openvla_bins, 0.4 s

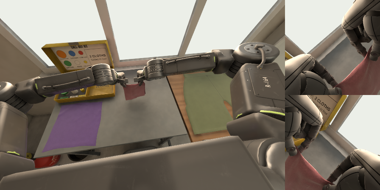R -17 -68 560, -15 59 79, -34 -78 52, 0, tips 13 31 105, 14 44 105, 5 38 54, -8 35 48, -18 35 44. L -104 -57 553, 16 56 82, -6 83 -55, 0, tips 14 -35 104, 14 -49 105, 6 -37 54, -8 -35 48, -18 -35 43. Base. Head -9 56. Camera 596, 0 -55 -83

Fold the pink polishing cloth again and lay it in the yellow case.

130 128 128 128 127 128 0 128 128 128 128 128 128 128 128 128 128 128 128 128 128 128 130 128 128 128 128 128 0 128 128 128 128 128 128 128 128 128 128 128 128 128 128 128 123 151 128 128 128
